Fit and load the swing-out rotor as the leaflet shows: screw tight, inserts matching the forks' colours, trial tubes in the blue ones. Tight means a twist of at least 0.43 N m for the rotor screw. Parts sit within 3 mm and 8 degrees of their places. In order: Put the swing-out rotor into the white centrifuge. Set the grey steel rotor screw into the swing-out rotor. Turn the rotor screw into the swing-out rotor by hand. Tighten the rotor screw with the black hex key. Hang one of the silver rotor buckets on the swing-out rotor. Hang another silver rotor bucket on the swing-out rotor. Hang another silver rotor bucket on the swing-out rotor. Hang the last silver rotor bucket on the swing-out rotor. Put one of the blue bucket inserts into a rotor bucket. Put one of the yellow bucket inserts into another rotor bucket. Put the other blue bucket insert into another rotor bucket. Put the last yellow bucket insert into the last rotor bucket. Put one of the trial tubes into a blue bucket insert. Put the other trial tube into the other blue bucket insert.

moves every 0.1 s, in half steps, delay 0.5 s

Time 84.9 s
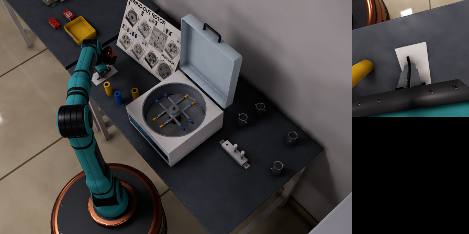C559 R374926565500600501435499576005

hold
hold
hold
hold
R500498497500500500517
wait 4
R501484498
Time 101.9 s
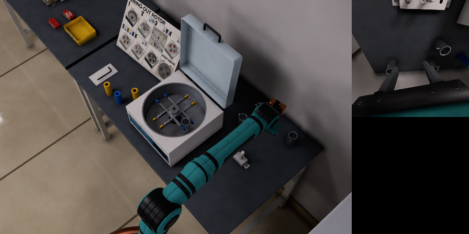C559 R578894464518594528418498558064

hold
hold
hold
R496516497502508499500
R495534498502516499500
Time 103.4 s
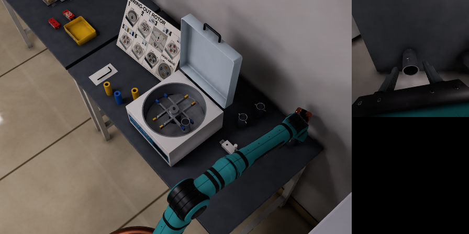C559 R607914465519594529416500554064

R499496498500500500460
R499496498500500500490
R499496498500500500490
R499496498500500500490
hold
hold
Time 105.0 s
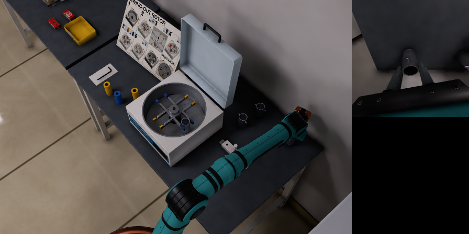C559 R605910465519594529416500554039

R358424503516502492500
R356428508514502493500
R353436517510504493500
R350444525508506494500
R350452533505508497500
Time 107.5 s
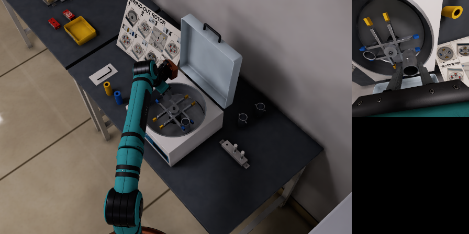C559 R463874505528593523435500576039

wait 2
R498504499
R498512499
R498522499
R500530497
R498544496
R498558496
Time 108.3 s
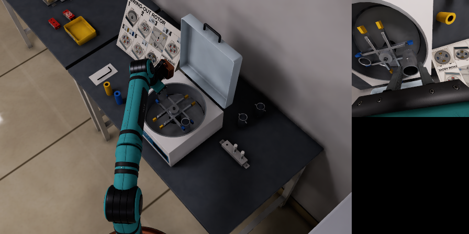C559 R460877507526594522436500577039

R497570497
R498572499
R498560499
R498542499
R497522497
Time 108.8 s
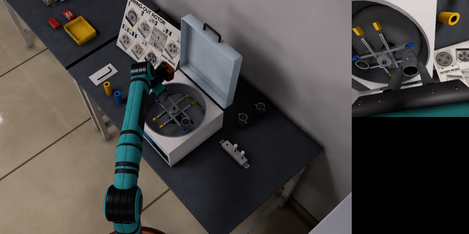C559 R460882507526594522436500576039

hold
hold
hold
R500498497500502500514
R500498497500502500511
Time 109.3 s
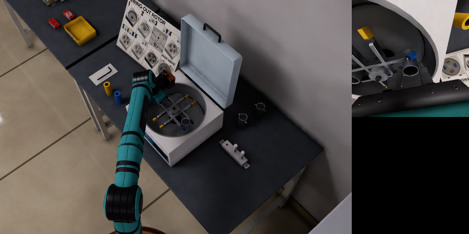C559 R460896507526594522436500576039

hold
hold
R497492497
R498472499500498500500
R504448495501496498500
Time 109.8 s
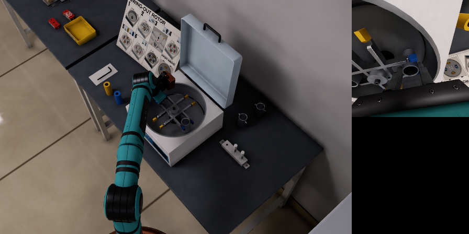C559 R460897507526594522436500577050

R535430483505484494500
R571424468511472491500
R609428452515460486500
R629436444520452485500
R637444439523448484500
R639450438524448486514
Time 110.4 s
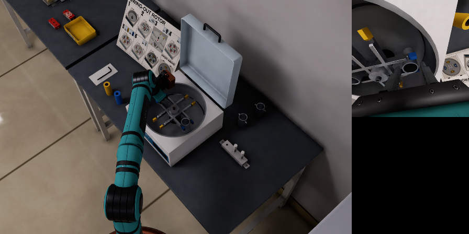C559 R460894507526594522436500577050

R638452436526448485500
R637454437525448488500
R635456439526446490500
R635460439525446493500
R638464444524446495500
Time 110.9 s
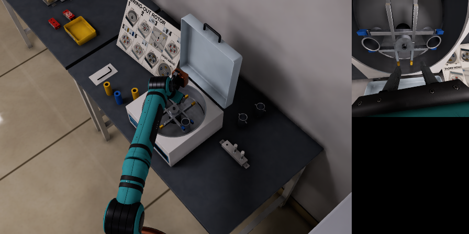C559 R481880498525589539417499556050

R640468447520444496500
R642476454514440498500
R645488464508436500500
R643506481496434498500
R639526499485434494500
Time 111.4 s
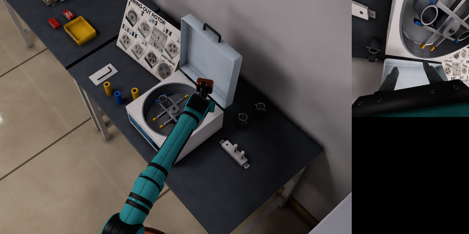C559 R510871486511578562402498520064

R624550524472438487500
R606566543462446483500
R580578560454454475500
R562582570451462469500
R552586575453468465500
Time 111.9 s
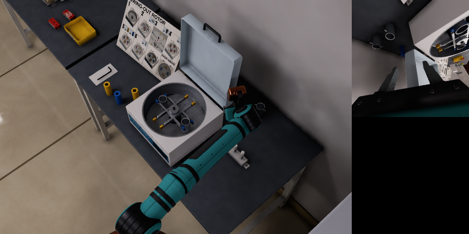C559 R540868477483572568403499477064

R548586577455472463500
R547588576459474462500
R544588572462474462500
R535578560470478467500
R525566542479484476500
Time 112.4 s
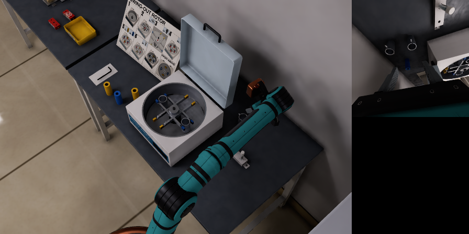C559 R562881486473589537419500442064

R513540523488492484500
R505518509
R501504502
hold
R499498498
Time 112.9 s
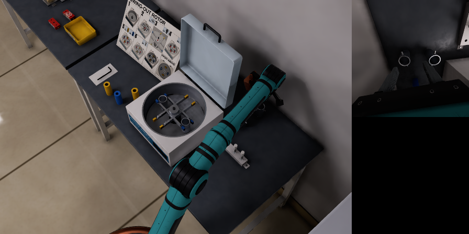C559 R572900501493600506432500427064

hold
R497504500
R499522498
R499540498
R499550498
R497544497
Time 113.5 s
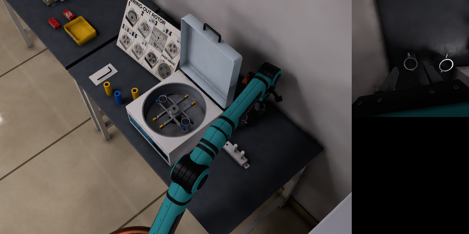C559 R574906504500600500434500425064

R497526497
hold
hold
R499496498
hold
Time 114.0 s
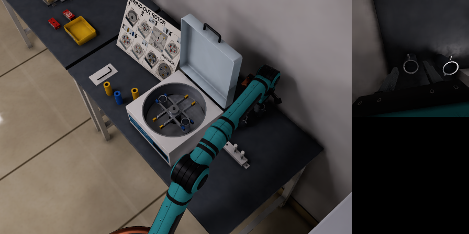C559 R574911505500600500434500425064

R499496498500498500460
R499496498500498500460
R499496498500500500460
R499496498500500500460
hold
hold
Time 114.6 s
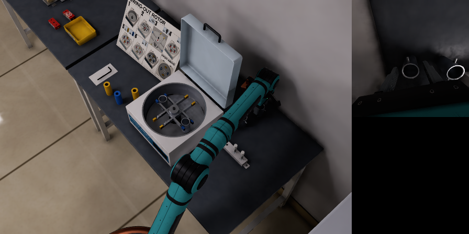C559 R574915504500600500434500425064

R498476489
R499454474
R499430440
R499420409
R498420378
R498420362500502500500
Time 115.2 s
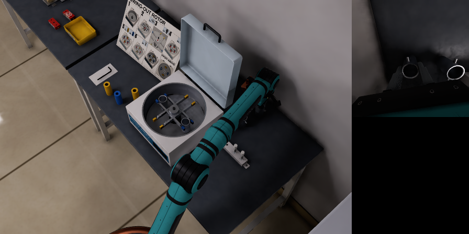C559 R574915504500600500435500424039

R491424355
R478426358
R447428371500502500500
R415430393500504500500
R382434425500506500500
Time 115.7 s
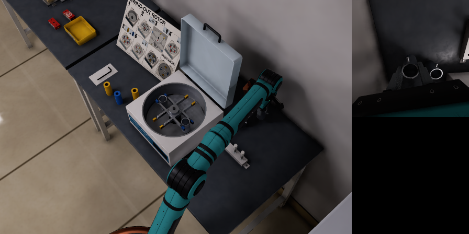C559 R574903492500600500435500424039

R360442453499506501500
R348450478499506501500
R344458496499506501500
R341462512500506500500
R341466521500506500500
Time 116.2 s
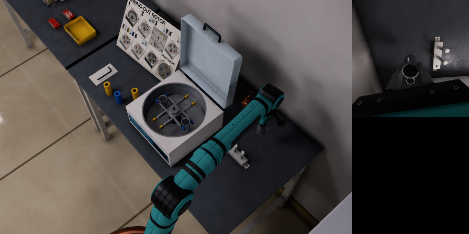C559 R568889464500600501434501425039

R341468529501506501500
R341472533501506501500
R342474537501506501500
R341476537500506503500
R341478538500506503500
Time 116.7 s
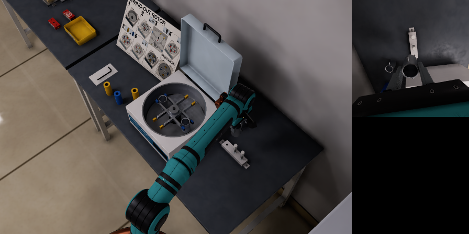C559 R537879459500600500430500428039

R340482538500506503500
R340488540500506500500
R340492538500506500500
R348502538
R360514534502504501500
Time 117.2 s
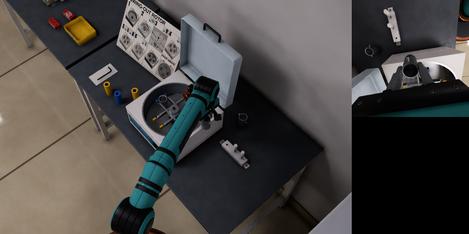C559 R505873466501600500427501431039

R391526527502504501500
R425534517
R461526509
R482514503
hold
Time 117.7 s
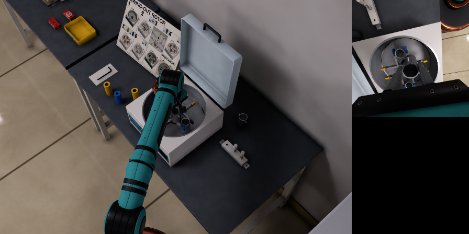C559 R472872474501600500424500434039

hold
hold
hold
hold
R498502499
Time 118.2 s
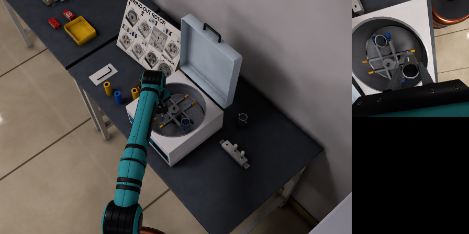C559 R457877478500600500423500436039

R498510499
R498518499
R498522499
R498526499
R498534499
R498548499
R498560496
R497564497
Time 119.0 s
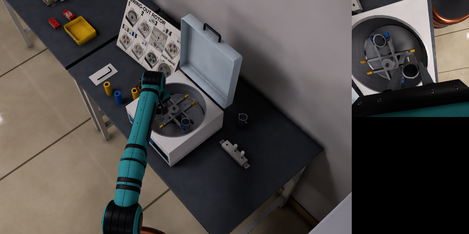C559 R457879478500600500423500436039

R498558496
R498544499
R498532499
hold
hold
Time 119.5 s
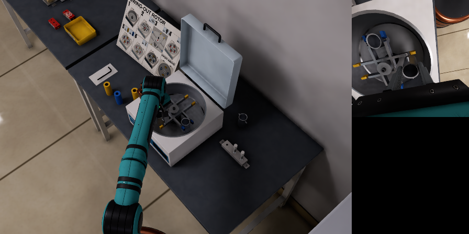C559 R457888478500600500423500436039

hold
R500498497
hold
hold
hold
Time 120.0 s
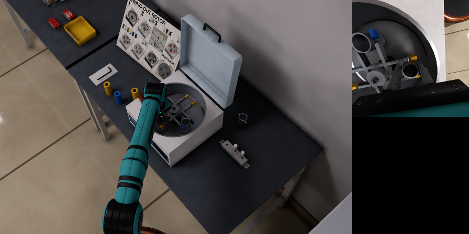C559 R457898478500600500423500436039

R497496497500500500514
R497496497500500500511
hold
R498498499
R498494499
R500472500
R507448498503500500500
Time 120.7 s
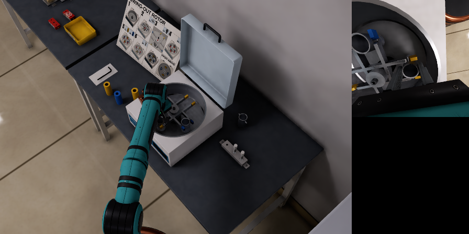C559 R457898478500600500423500436045

R543436492509500502500
R584440484516502506500
R625454479522502508500
R647468477526502509500
R657478476526502509500
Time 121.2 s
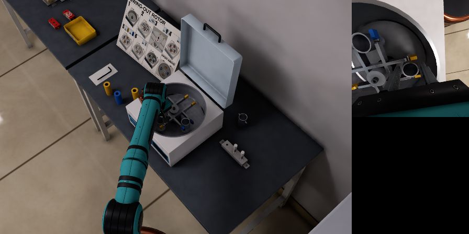C559 R457896478500600500423500436050

R661484474529502509514
R662488475529502508500
R664492478529502508500
R663494484528502510500
R663498491527502511500
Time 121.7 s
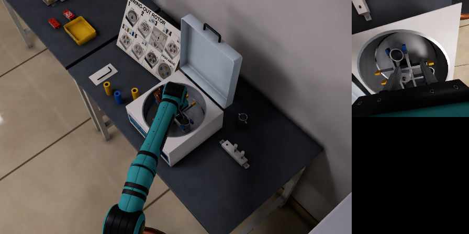C559 R478886475495599513423504437050

R661508501526502512500
R659518516523500515500
R643534543520500520500
R625550566515498524500
R596566586508498526500
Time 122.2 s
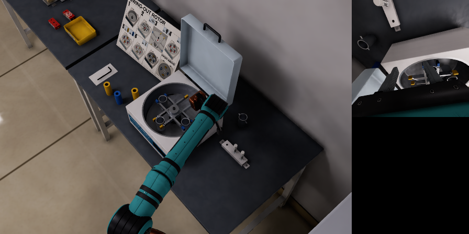C559 R512884471488594533421511439064

R572576591504498525500
R545572573503498520500
R527562550502498514500
R512536524
R504516508
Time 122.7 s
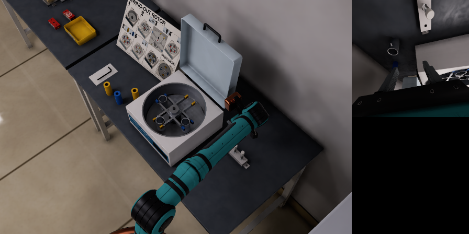C559 R543891478475585546420508441064

hold
hold
R498498499
hold
hold
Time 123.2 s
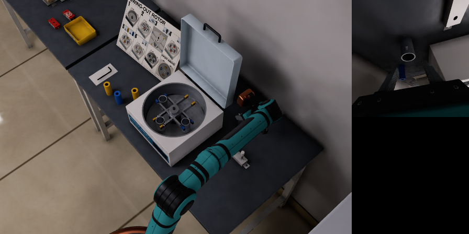C559 R552904491464581547420499440064

R498516499
R498534499501502498500
R498550499
R497548498
R498534496
R500516497500500500500
R500502497
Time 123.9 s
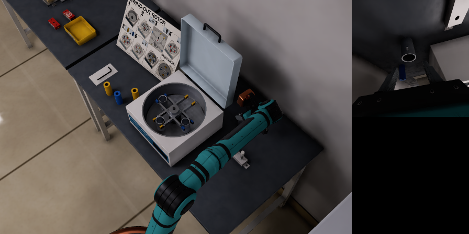C559 R552905491464581547420500440064

hold
hold
R497496498500500500460
R497496498500500500460
R498496499500500500460
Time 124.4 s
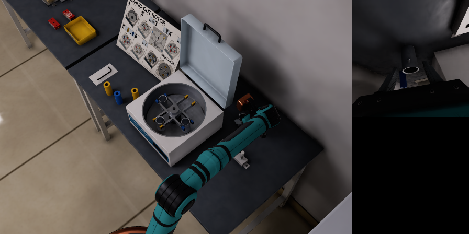C559 R552914491465581547420500440064

R498496499500500500490
R498496499500500500490
R498496499500500500490
hold
hold
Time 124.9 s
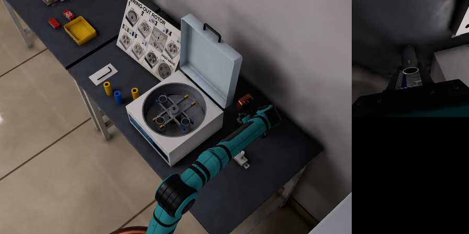C559 R552914491465581547420500440039

hold
R498496496
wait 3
R496474495
R490448487501502498500
R478412469502504497500
R463390450502504494500
R449378431502506494500
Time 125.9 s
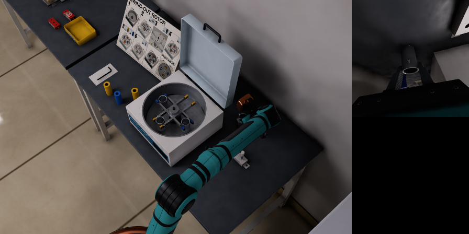C559 R552914491465581547420500440039

R437376423503506492500
R423378428503504492500
R408384446
R387400481501496496500
R373420515500492500500
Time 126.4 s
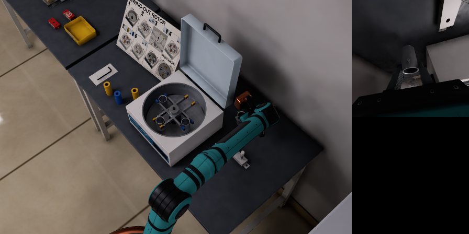C559 R548900486467581548419502442039

R365444553499488502500
R365464576498484506500
R369482595498482506500
R372494601500482507500
R378504600499482507500
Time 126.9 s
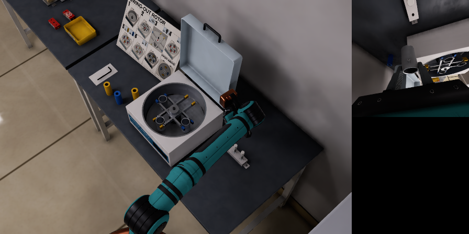C559 R530877475472582550418507443039

R388510591499484507500
R412520574497486506500
R437524553499490504500
R464520529
hold
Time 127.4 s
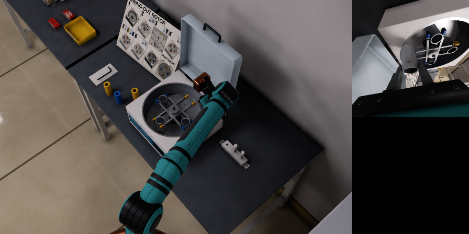C559 R503871492464582545425503434039

hold
hold
hold
hold
R499504499
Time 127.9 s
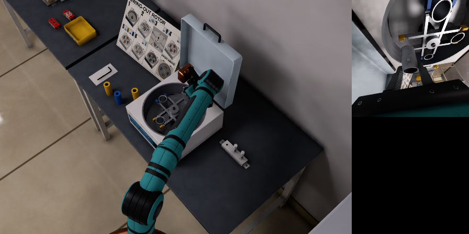C559 R487876505458581541430500428039

R499510499
R499518499
R499520499
R497526497
R497534497
R497548497
R500560497
